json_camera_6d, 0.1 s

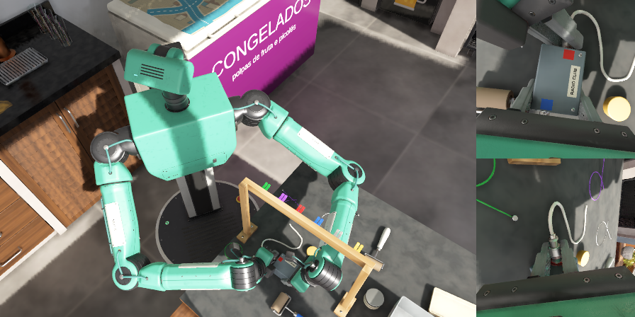R 120 336 1261, 50 -3 86, 41 -87 -27, 17. L 176 383 1229, -33 28 90, 64 -63 43, 60. Base. Camera 2047, -6 -60 -80
{"right": {"position": [0.120, 0.336, 1.261], "rotation": [-0.762, -0.486, 0.428, 0.406, -0.873, -0.269], "gripper": 0.017}, "left": {"position": [0.176, 0.383, 1.229], "rotation": [-0.688, -0.725, -0.032, 0.645, -0.632, 0.430], "gripper": 0.060}, "base": [0.000, 0.000, 0.000]}

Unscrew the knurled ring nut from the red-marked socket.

{"right": {"position": [0.119, 0.336, 1.263], "rotation": [-0.764, -0.485, 0.426, 0.564, -0.822, 0.076], "gripper": 0.000}, "left": {"position": [0.176, 0.384, 1.230], "rotation": [-0.691, -0.722, -0.030, 0.641, -0.632, 0.435], "gripper": 0.050}, "base": [0.000, 0.000, 0.000]}
